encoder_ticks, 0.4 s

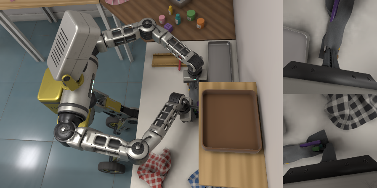R joints 83 13 -96 77 66 -73 69, 551 -22 16, 34 0 -94, -1 -100 0, 0. L joints 88 24 -98 66 92 -81 -46, 555 150 32, 0 0 -100, -100 -5 0, 1. Torso joints 324. Base. Camera 549 -502 1222, -20 44 -88, 98 10 -17
2988,2198,960,2926,2798,1214,2837,0,3047,2321,933,2794,3096,1127,1528,1,324,0,0,2048

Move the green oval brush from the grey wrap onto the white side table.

2985,2197,958,2923,2796,1216,2836,0,3055,2332,916,2798,3102,1133,1520,3,326,0,0,2048
